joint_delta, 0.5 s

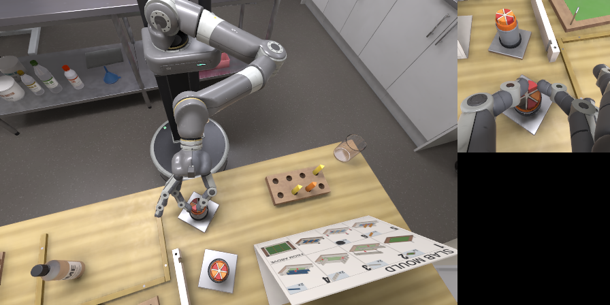R joints -65 102 -93 126 111 81 14, 679 -37 116, 71 -15 -68, -20 -98 1, 11, tips 0 -19 175, 30 96 176, 0 15 178, -30 94 176. Torso joints 881. Camera 856 -19 770, -44 18 -88, 25 97 7

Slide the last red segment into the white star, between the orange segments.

R500499499500498501500507t500495500i500500500m500504500r500501500
